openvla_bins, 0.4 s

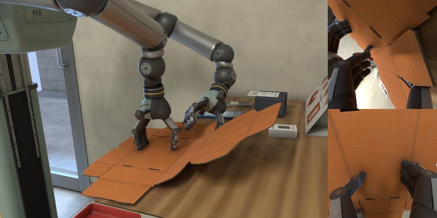R -17 105 920, 7 96 27, -91 -5 41, 82, tips 0 -49 144, 23 52 147, 0 50 146, -23 51 146. L 115 61 942, -42 74 -53, 85 52 5, 59, tips 0 41 145, 23 -36 146, 0 -36 146, -23 -36 146. Base. Camera 1135, -5 -96 -28

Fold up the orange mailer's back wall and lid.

128 128 128 128 128 128 133 128 139 128 128 120 128 128 120 127 128 120 128 114 130 136 114 145 84 89 128 127 128 128 128 128 128 128 128 128 128 128 128 128 128
